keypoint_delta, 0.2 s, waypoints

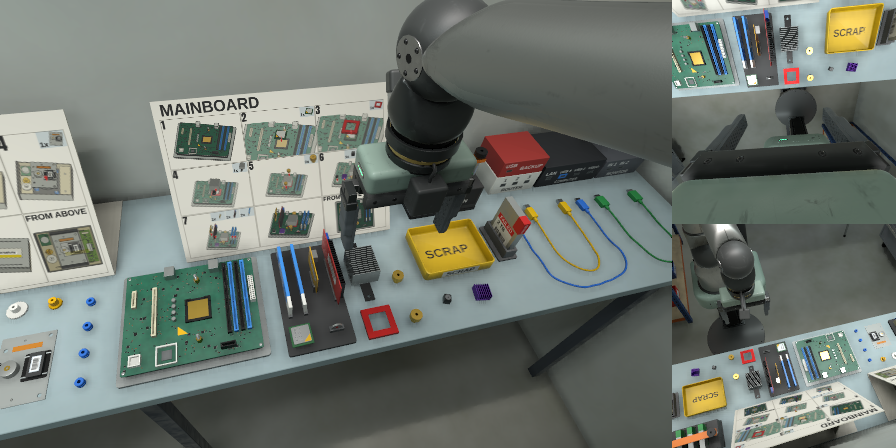R 96 371 297, 0 100 0, 97 0 25, 110. Base. Camera 668, 5 78 63, 100 -6 0

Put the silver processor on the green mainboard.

R460532495499500500499500502
